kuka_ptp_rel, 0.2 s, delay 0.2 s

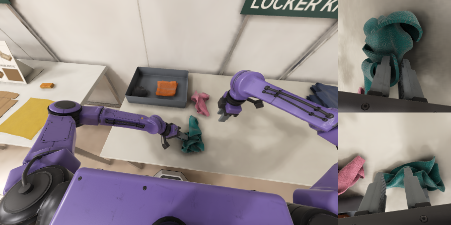R joints 92 60 92 120 -50 -113 7, 432 -209 1011, 0 0 -100, -100 0 0, 31. L joints 74 41 70 117 -95 -23 77, 360 -47 855, 0 -77 -64, 0 64 -77, 18. Torso joints 782. Base. Head 7 57. Camera 119 8 1484, 54 7 -84, 12 -99 0

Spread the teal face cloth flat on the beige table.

L: PTP_REL {A1 0.24, A2 0.21, A3 0.00, A4 0.26, A5 0.24, A6 -0.11, A7 -0.02}
L: GRIP(21.9)
